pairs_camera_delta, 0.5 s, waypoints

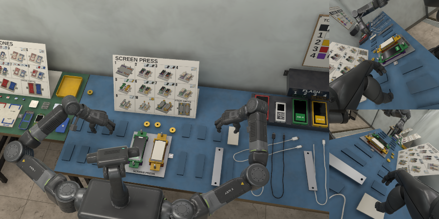R 294 97 1812, 3 56 83, -98 -14 13, 57, tips 15 10 124, 24 82 125, 6 82 125, -10 40 66, -21 39 59. L -290 102 1822, 6 57 82, -100 3 5, 60, tips 15 -9 125, 24 -84 125, 7 -84 125, -9 -40 66, -21 -39 59. Base. Camera 1635, -6 -57 -82

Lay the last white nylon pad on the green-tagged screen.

R: position x=+39 y=+8 z=+27 rotation rx=-0.1 ry=+0.5 rz=-0.3 grip=-1 thumb thumb_x=+0 thumb_y=+0 thumb_z=+0 index index_x=+0 index_y=+0 index_z=+0 middle middle_x=+0 middle_y=+1 middle_z=+0 ring ring_x=+0 ring_y=+0 ring_z=+0 little little_x=+0 little_y=+0 little_z=+0 | L: position x=+0 y=+0 z=+1 rotation rx=-0.1 ry=+0.0 rz=+0.0 grip=+1 thumb thumb_x=+0 thumb_y=+0 thumb_z=+0 index index_x=+0 index_y=+0 index_z=+0 middle middle_x=+0 middle_y=+0 middle_z=+0 ring ring_x=+0 ring_y=+0 ring_z=+0 little little_x=+0 little_y=+0 little_z=+0 | base forward=+0 left=+0 turn_left=+0.0
